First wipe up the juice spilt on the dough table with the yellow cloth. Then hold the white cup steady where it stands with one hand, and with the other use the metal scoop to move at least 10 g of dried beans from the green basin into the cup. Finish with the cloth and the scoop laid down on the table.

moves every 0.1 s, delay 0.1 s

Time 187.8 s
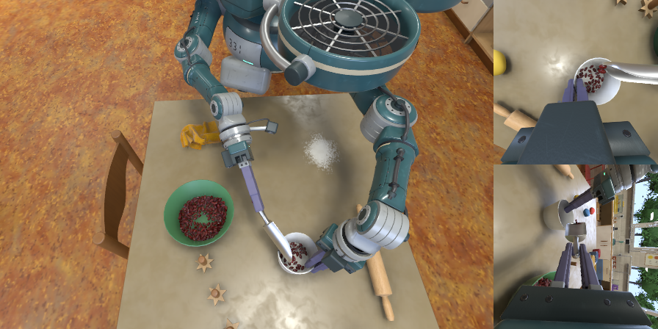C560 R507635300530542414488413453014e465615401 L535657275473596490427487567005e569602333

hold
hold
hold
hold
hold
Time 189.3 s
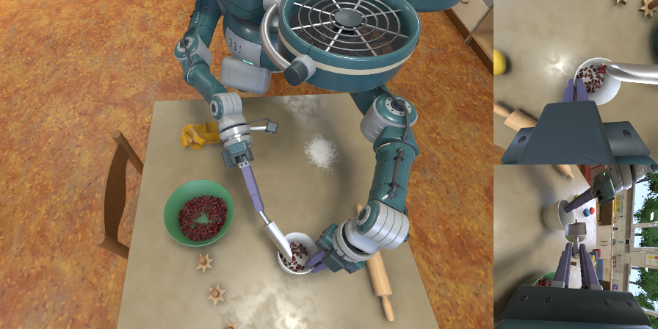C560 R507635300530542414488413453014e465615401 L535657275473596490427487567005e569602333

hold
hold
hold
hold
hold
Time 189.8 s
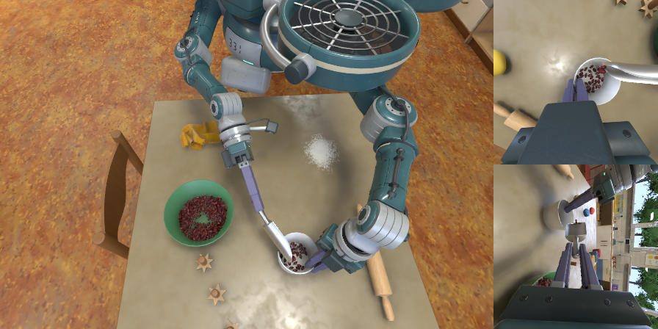C560 R507635300530542414488413453014e465615401 L535657275473596490427487567005e569602333

hold
hold
hold
hold
hold
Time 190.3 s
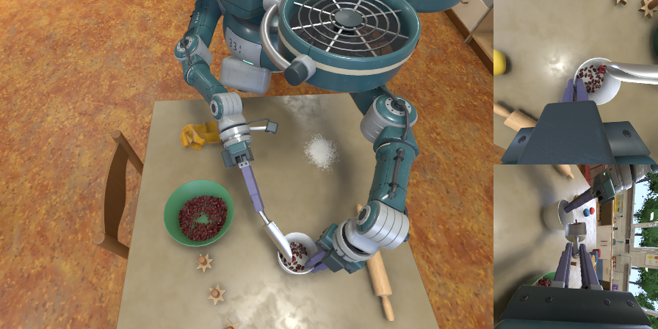C560 R507635300530542414488413453014e465615401 L535657275473596490427487567005e569602333

hold
hold
hold
hold
hold
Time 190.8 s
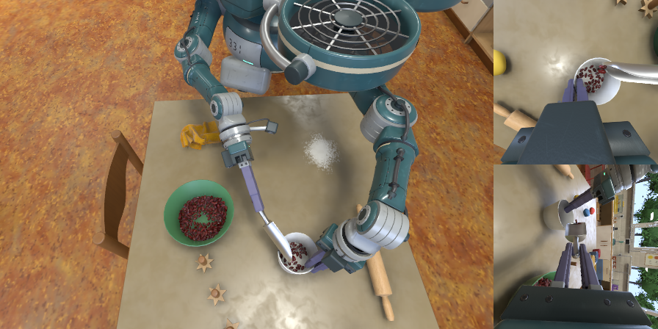C560 R507635300530542414488413453014e465615401 L535657275473596490427487567005e569602333

hold
hold
hold
hold
hold
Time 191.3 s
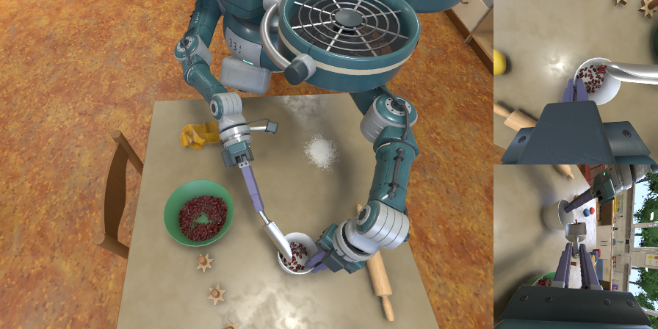C560 R507635300530542414488413453014e465615401 L535657275473596490427487567005e569602333

hold
hold
hold
hold
hold
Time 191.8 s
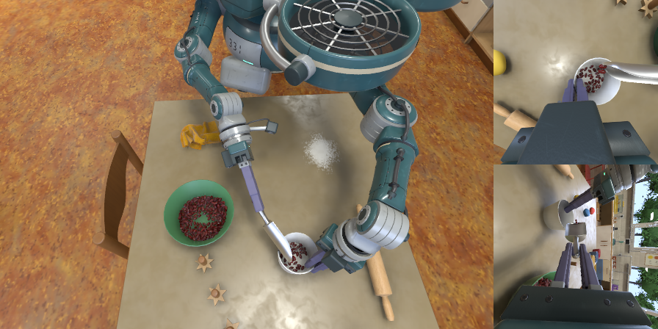C560 R507635300530542414488413453014e465615401 L535657275473596490427487567005e569602333

hold
hold
hold
hold
hold
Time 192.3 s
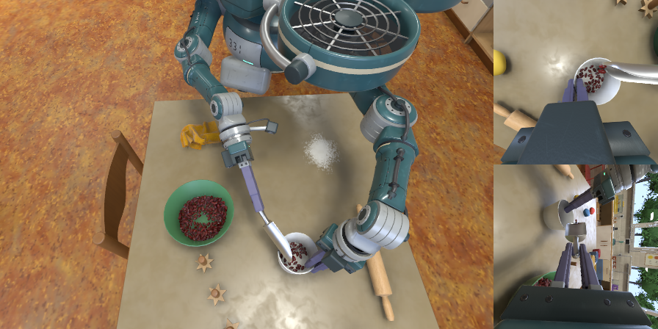C560 R507635300530542414488413453014e465615401 L535657275473596490427487567005e569602333

hold
hold
hold
hold
hold
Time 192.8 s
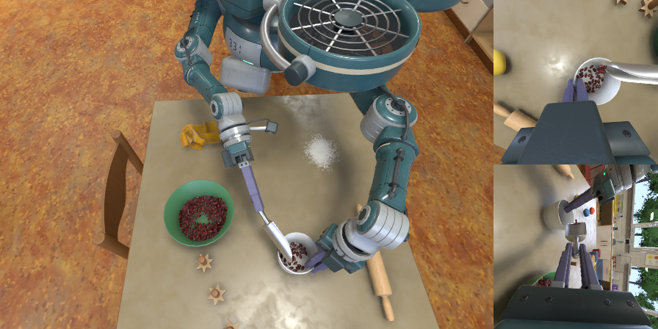C560 R507635300530542414488413453014e465615401 L535657275473596490427487567005e569602333

hold
hold
hold
hold
hold
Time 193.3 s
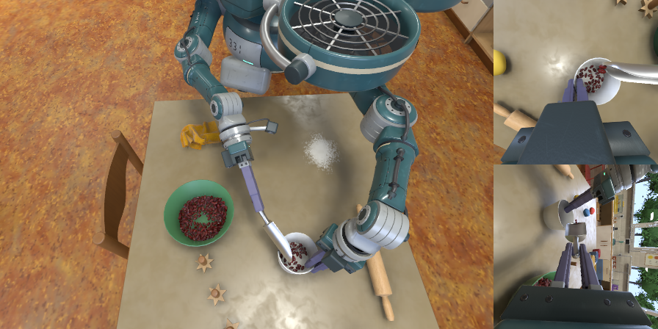C560 R507635300530542414488413453014e465615401 L535657275473596490427487567005e569602333

hold
hold
hold
hold
hold
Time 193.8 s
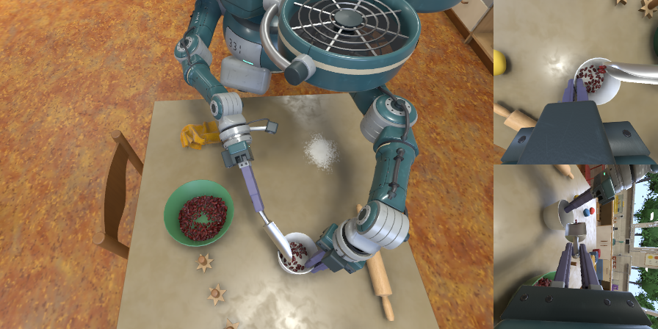C560 R507635300530542414488413453014e465615401 L535657275473596490427487567005e569602333

hold
hold
hold
hold
hold
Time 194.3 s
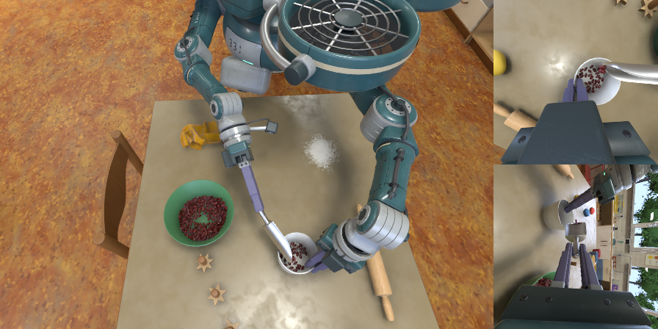C560 R507635300530542414488413453014e465615401 L535657275473596490427487567005e569602333

hold
hold
hold
hold
hold
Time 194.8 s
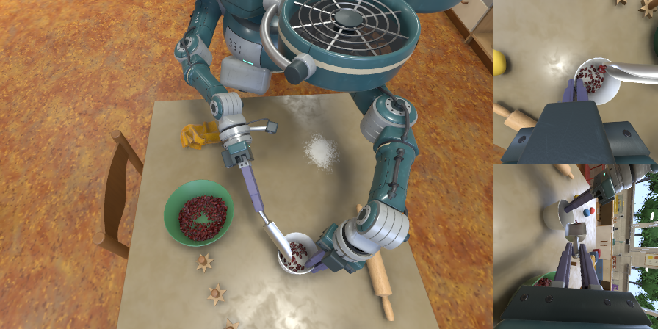C560 R507635300530542414488413453014e465615401 L535657275473596490427487567005e569602333

hold
hold
hold
hold
Re504508501
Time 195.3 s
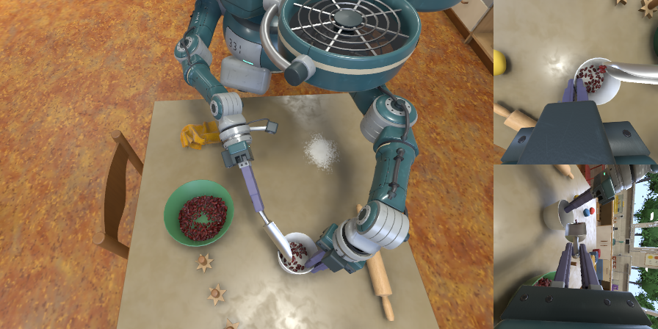C560 R507635300530542414488413453014e465615401 L535657275473596490427487567005e569602333

hold
R493495503502502501500e501508502
R483488507504504502500
R469485511507506504500
R459486514510507507500
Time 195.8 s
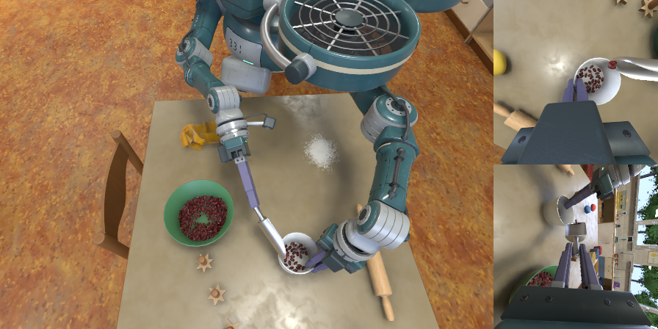C560 R503633302527546415488414450014e465618402 L535657275473596490427487567005e569602333

R454487516511508508500
R453487517512508507500
R453488516512508507500
R454488516512508508500
R454488515511509508500
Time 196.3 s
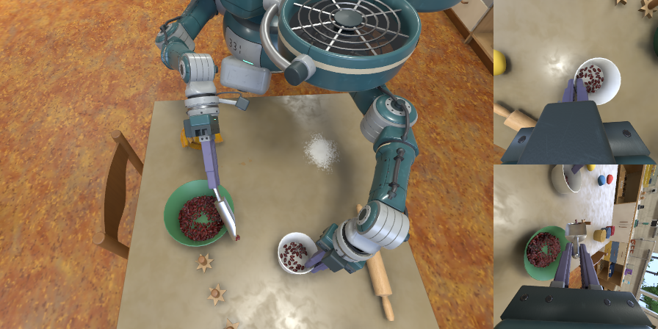C560 R481626311510564424490424435014e454608404 L535657275473596490427487567005e569602333

R454489515511509508500
R457490513511508507500
R462491511510507506500e502485500
R476494507506505504500
R490498503
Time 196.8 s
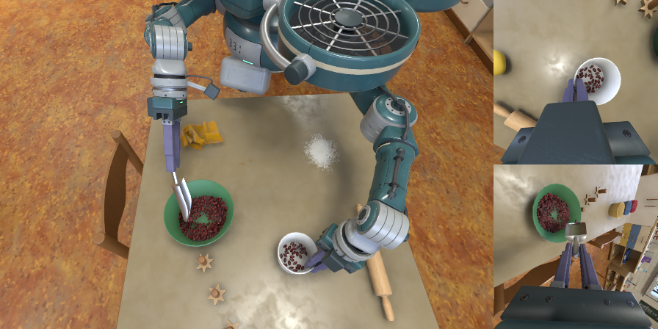C560 R460621319493577437488436424014e451598406 L535657275473596490427487567005e569602333

hold
hold
R500500499
hold
hold
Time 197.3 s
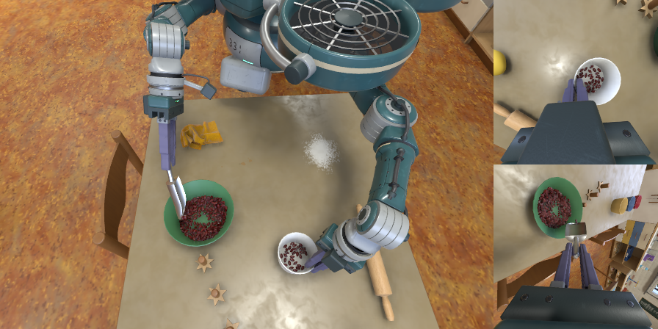C560 R459621319491577437488437423014e452597405 L535657275473596490427487567005e569601333

hold
hold
hold
hold
hold
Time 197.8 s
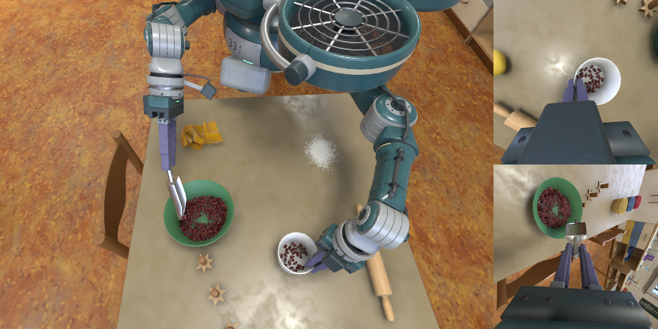C560 R459621319491577437488437424014e452597405 L535657275473596490427487567005e569601333

hold
hold
hold
hold
hold
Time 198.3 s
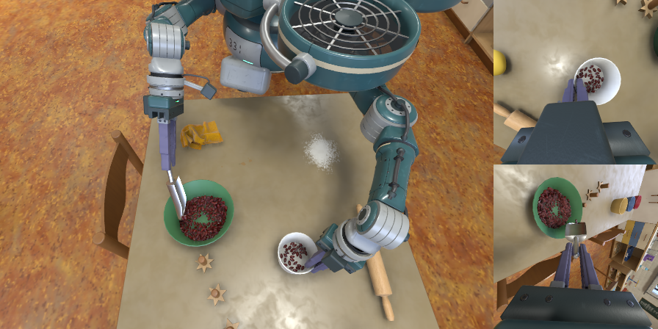C560 R459621319491577437488437424014e452597405 L535657275473596490427487567005e569601333

hold
hold
hold
hold
hold
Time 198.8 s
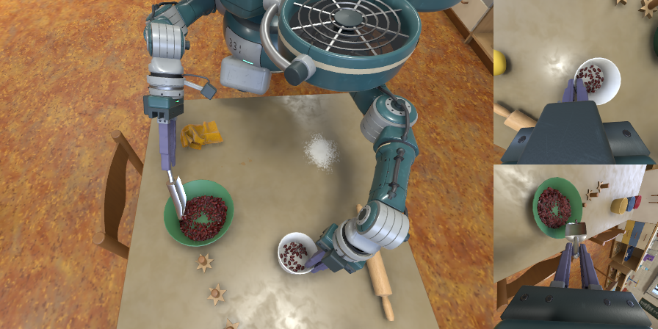C560 R459621319491577437488437424014e452597405 L535657275473596490427487567005e569601333

hold
hold
hold
hold
hold
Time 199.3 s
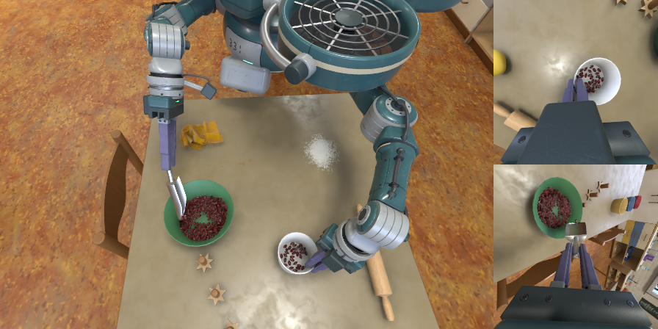C560 R459621319491577437488437424014e452597405 L535657275473596490427487567005e569601333

hold
hold
R499506500499497504500
R498513500498493507500
R496519500496489510500
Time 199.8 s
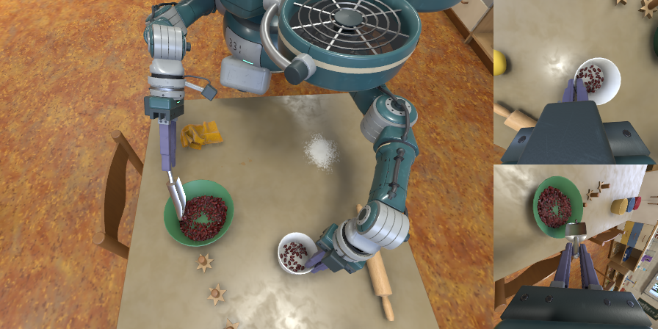C560 R459622319490577436492436424014e451598406 L535657275473596490427487567005e569601333

R496522500496486511500
R496524499496486512500
R496523499496487511500
R498518500497490509500
R500515501498492506500
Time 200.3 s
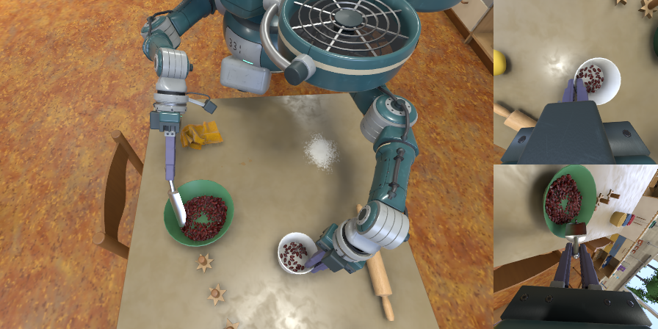C560 R457633319491570430521432430014e445607410 L535657275473596490427487567005e569601333

R502513502498495504500
R503512502498496503500
R505511503499497502500
R506510503499498502500
R509506504
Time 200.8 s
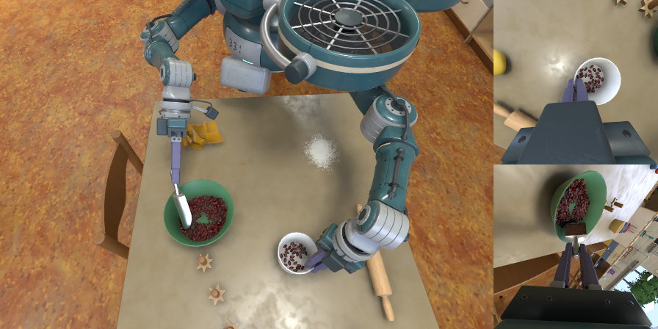C560 R458639320492568427531432433014e442612413 L535657275473596490427487567005e569601333

R512503504500500500500
R514501505501501499500
R514501505
R514500505501501499500
R514500505
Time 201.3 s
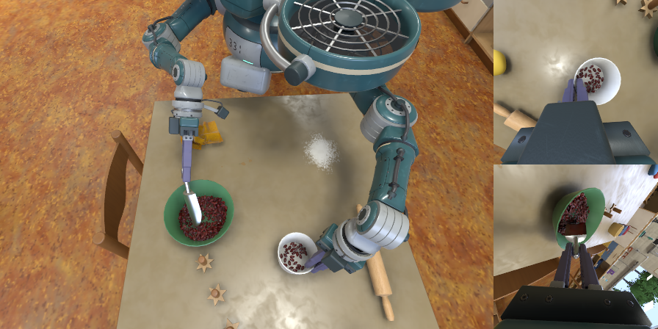C560 R464641322491568427531432433014e443613412 L535657275473596490427487567005e569601333

R514500504501501499500
R514500504
R513500505501501499500e506505497
R512500505501502498500e506504497
R509500503501504495500
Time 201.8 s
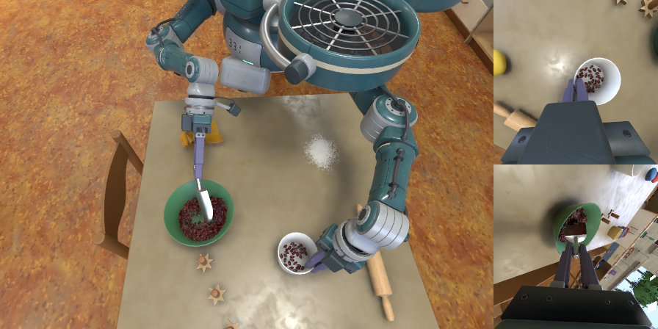C560 R471641324491569428529433432014e445614411 L535657275473596490427487567005e569602333

R505499501502507493500
R502500500503511490500
R501499500504513489500
R500499500503509492500
hold
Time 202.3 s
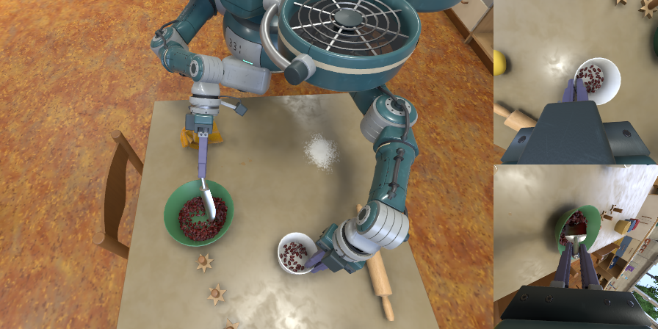C560 R473640324490573433507433426015e449614408 L535657275473596490427487567005e569601333

hold
R500500500499500500500
R500500500500501499500
R500500500501505495500
R500499500503511490500
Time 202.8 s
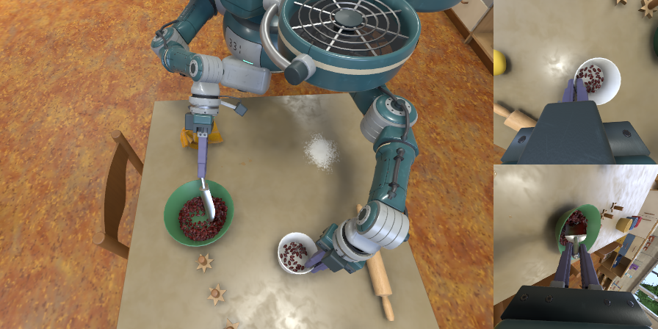C560 R473640324490574433504433426015e449614408 L535657275473596490427487567005e569601333

R500499500504514487500
R499499501504515487500
R498500501503514486500
R497501503502514485500
R496502504500513484500
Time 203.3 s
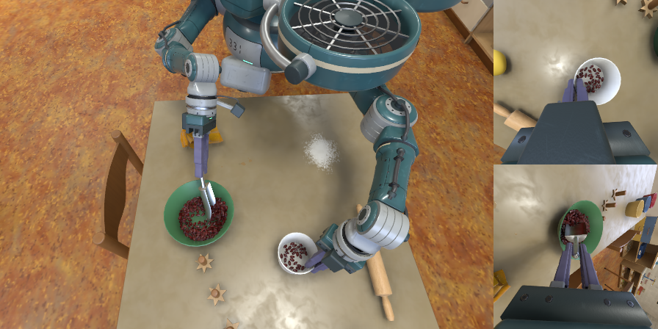C560 R473640325493579439472440425015e452613406 L535657275473596490427487567005e569601333

R496502505499512484500
R496503505498512484500
R496503505499512484500
R496504505499512484500
R497504506498512484500
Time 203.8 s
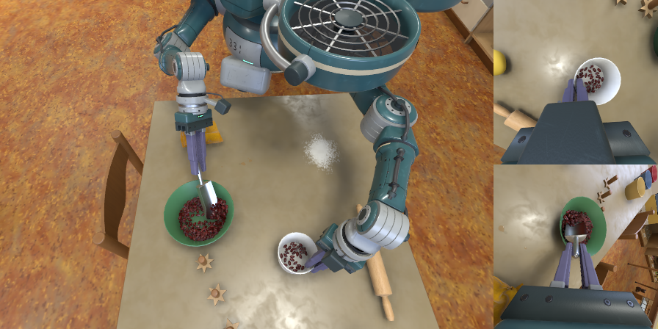C560 R471641327502578438441451436015e449619409 L535657275473596490427487567005e569601333

R498504506498512484500e497519510
R498503506498512483500
R497502506497510483500
R494500506494508483500
R493500506493507482500
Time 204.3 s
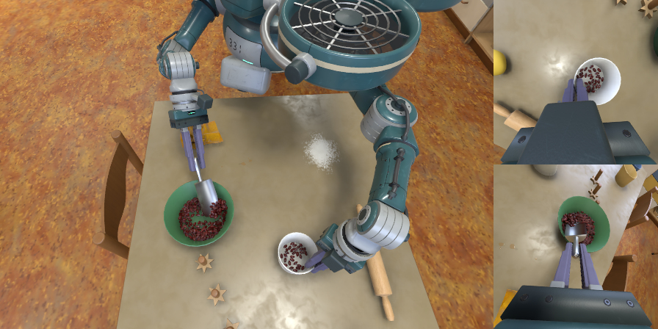C560 R469643330511573432418468452015e447627415 L535657275473596490427487567005e569601333

R494501506493506482500
R496501506493506482500
R496500505493506482500
R495497504493506482500
R493493502492504482500
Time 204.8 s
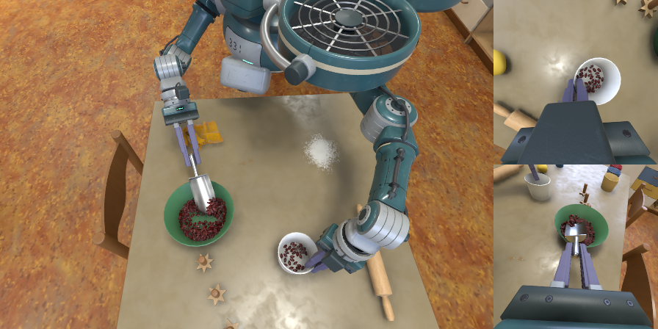C560 R467643333524557422407490465014e445638425 L535657275473596490427487567005e569601333

R493492501493503485500
R495493500494502488500
R497496500496501493500
hold
hold
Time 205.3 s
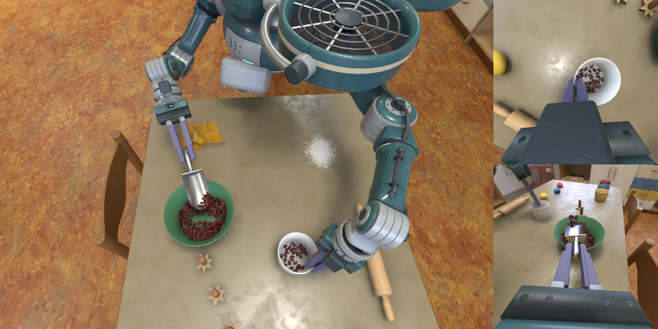C560 R464640334531543415405506469014e446644432 L535657275473596490427487567005e569601333

hold
hold
hold
hold
hold
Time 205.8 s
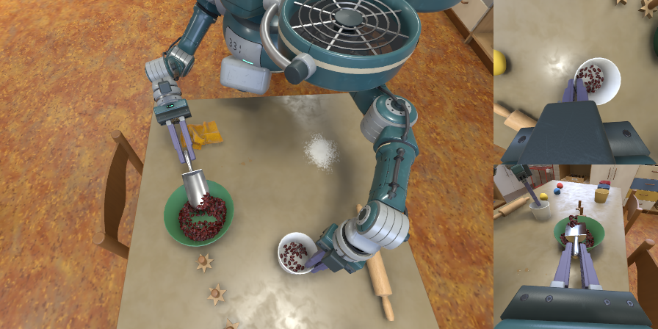C560 R464640334531543415405506469014e446644432 L535657275473596490427487567005e569601333

hold
R512500493499499500500
R523501485499497500500e514501486
R531501480498496501500
R532501479498496501500
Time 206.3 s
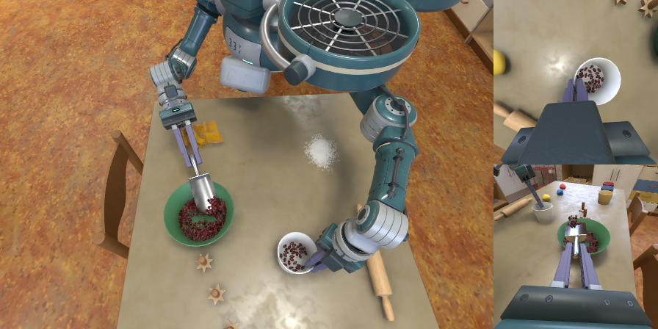C560 R470640330533543416406506466014e448644429 L535657275473596490427487567005e569601333

R533501479498496501500
R533502479498496501500
R533502478497496501500
R533502478497496501500
R532501479498495501500
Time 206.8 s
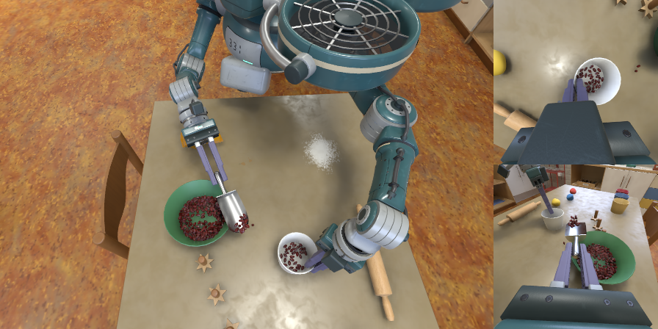C560 R486641319538540417409502460014e457642419 L535657275473596490427487567005e569602333

R531501479498495501500e512484482
R531501480498496501500e507480482
R529501481498497501500e506478483
R527501482498496502500e509477483
R523500483497496505500e511477484
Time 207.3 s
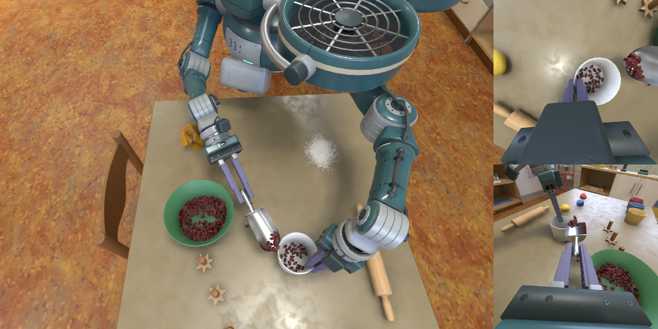C560 R501642308543539418412499453014e462633410 L535657275473596490427487567005e569601333

R514497488496497511500e507479487
R505494494496497516500
R500493498495497519500
R499493499495497519500
R501493499495497519500e498484495
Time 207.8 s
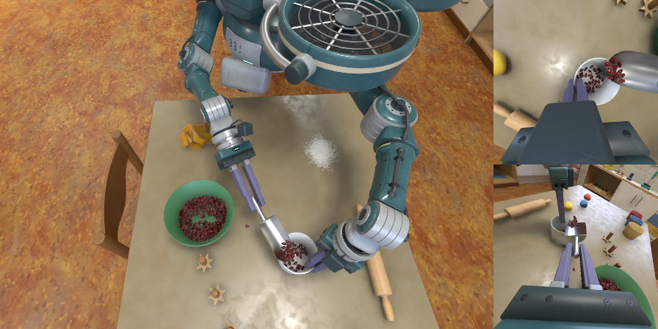C560 R506640303538544418418476448014e465623404 L535657275473596490427487567005e569602333

R502493498495497519500e499481494
R501494498494495519500e501485494
R501495498494494518500
R500496497494493517500
R500497496493492517500
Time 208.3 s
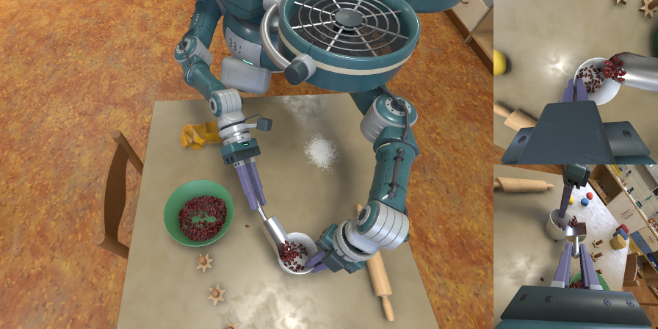C560 R507637302529548417435446446014e465616402 L535657275473596490427487567005e569602333

R500496496493491517500
R501496497493491517500
R501497497492491516500
R501498497491491516500
R501499497491490515500
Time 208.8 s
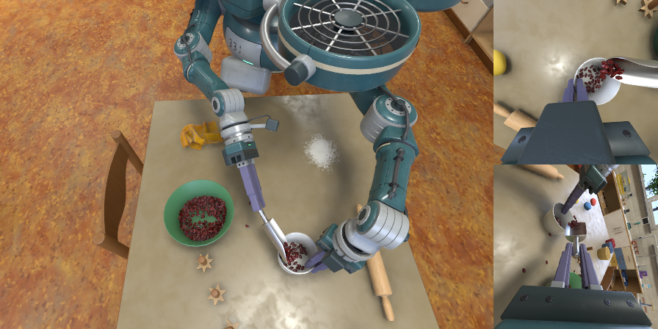C560 R507636301528546416463424446014e466612401 L535657275473596490427487567005e569602333

R501500498491491514500
R500500499494494509500
hold
hold
hold
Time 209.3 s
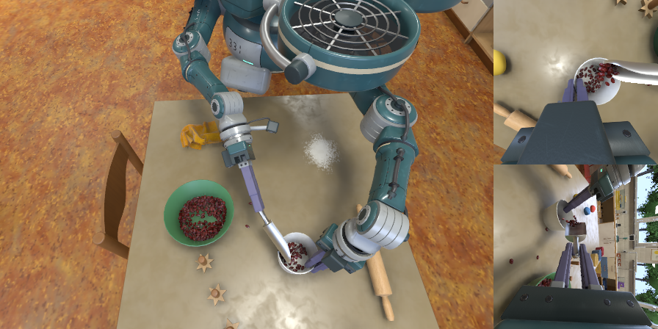C560 R507635300529543415482415450014e465612401 L535657275473596490427487567005e569602333

hold
R501500499496496506500
R502500499492492511500
R501501498489490514500
R501501499489490514500
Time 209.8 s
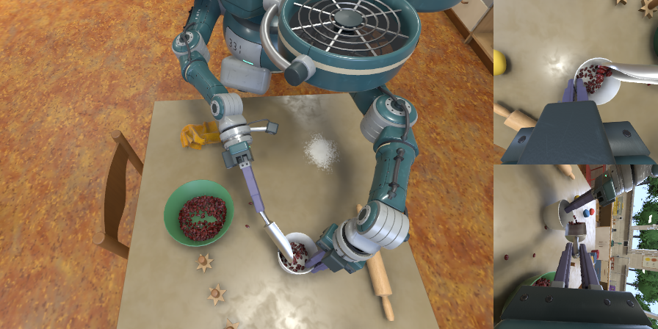C560 R508635300531541414494411455014e465612401 L535657275473596490427487567005e569602333

R502500500488491514500
R503500502488492514500
R504501503487493513500
R503500504486493513500
R503500504485493513500
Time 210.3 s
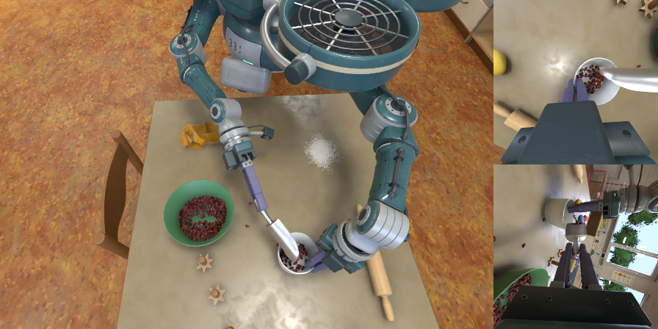C560 R509636300535531411522406476014e462614402 L535657275473596490427487567005e569602333

R503501504485493513500
R503502504485494512500e499522507
R503502503486494512500e501522508
R502502503488495510500
R501501502490496508500
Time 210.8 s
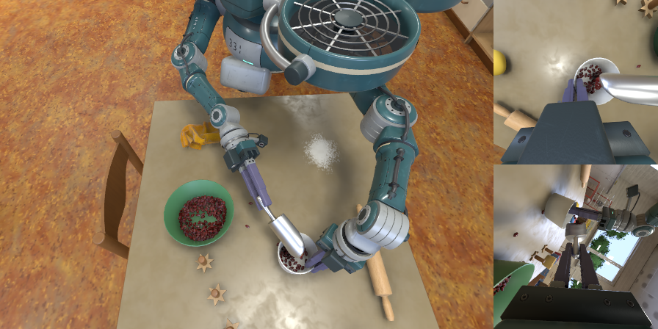C560 R510637302539518410545411502014e461623405 L535657275473596490427487567005e569602333

hold
hold
R500499499503502497500
R499499498507503494500
R499498497511504491500
